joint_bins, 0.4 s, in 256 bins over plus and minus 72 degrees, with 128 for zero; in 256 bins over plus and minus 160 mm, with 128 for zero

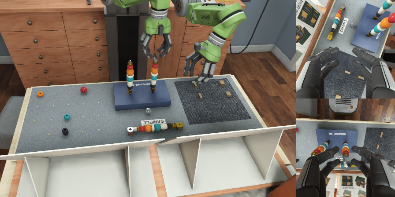R joints -31 9 77 33 75 -165 12, 498 50 237, 0 0 -100, -7 100 0, 29, tips 18 -22 146, 18 22 146, -18 22 146, -18 -22 146. L joints 11 6 63 44 77 -136 69, 592 188 179, 15 -40 -90, -94 -34 0, 31, tips 18 23 147, 18 -23 147, -18 -24 146, -18 24 147. Torso joints 811. Base. Camera 1249 -132 757, -69 16 -71, 16 99 6

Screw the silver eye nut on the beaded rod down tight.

131 128 128 129 128 128 37 58 128 128 128 128 128 128 128 128 128 128 128 128 128 128 128 128 128 128 128 63 128 128 128 128 128 128 128 128 128 128 128 128 128 128 128 128
